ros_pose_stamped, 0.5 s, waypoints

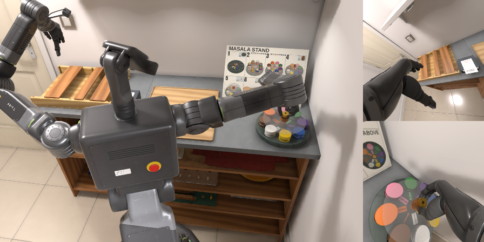R 236 -711 109, 1 0 -100, -27 -96 0, 22, tips 14 28 124, 24 64 125, 6 66 124, -10 43 56, -22 42 51. L 493 242 466, 1 0 -100, -100 2 -1, 96, tips 15 12 123, 21 -106 124, 4 -106 125, -13 -107 122, -28 -104 102. Base. Camera -759 -55 1053, 74 -12 -66, -20 -98 -5
right_pose: {position: {x: 0.2359, y: -0.7108, z: 0.1091}, orientation: {x: -0.990, y: 0.138, z: -0.004, w: 0.000}}
right_gripper: {position: 0.0222}
right_thumb: {thumb_x: 0.0136, thumb_y: 0.0279, thumb_z: 0.1239}
right_index: {index_x: 0.0237, index_y: 0.0643, index_z: 0.1247}
right_middle: {middle_x: 0.0055, middle_y: 0.0659, middle_z: 0.1245}
right_ring: {ring_x: -0.0100, ring_y: 0.0432, ring_z: 0.0560}
right_little: {little_x: -0.0218, little_y: 0.0415, little_z: 0.0511}
left_pose: {position: {x: 0.4929, y: 0.2423, z: 0.4657}, orientation: {x: -0.700, y: 0.714, z: -0.002, w: 0.002}}
left_gripper: {position: 0.0960}
left_thumb: {thumb_x: 0.0151, thumb_y: 0.0120, thumb_z: 0.1231}
left_index: {index_x: 0.0211, index_y: -0.1057, index_z: 0.1242}
left_middle: {middle_x: 0.0040, middle_y: -0.1062, middle_z: 0.1253}
left_ring: {ring_x: -0.0125, ring_y: -0.1069, ring_z: 0.1215}
left_little: {little_x: -0.0281, little_y: -0.1044, little_z: 0.1022}
base: {forward: 0.0000, left: 0.0000, turn_left: 0.000}

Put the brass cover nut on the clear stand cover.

right_pose: {position: {x: 0.2355, y: -0.7122, z: 0.1084}, orientation: {x: -0.840, y: 0.543, z: 0.001, w: 0.001}}
right_gripper: {position: 0.0076}
right_thumb: {thumb_x: 0.0183, thumb_y: 0.0529, thumb_z: 0.1158}
right_index: {index_x: 0.0220, index_y: 0.0537, index_z: 0.1211}
right_middle: {middle_x: 0.0055, middle_y: 0.0540, middle_z: 0.1195}
right_ring: {ring_x: -0.0102, ring_y: 0.0428, ring_z: 0.0556}
right_little: {little_x: -0.0211, little_y: 0.0406, little_z: 0.0518}
left_pose: {position: {x: 0.4937, y: 0.2415, z: 0.4655}, orientation: {x: -0.700, y: 0.714, z: -0.002, w: 0.002}}
base: {forward: -0.0002, left: 0.0000, turn_left: 0.000}
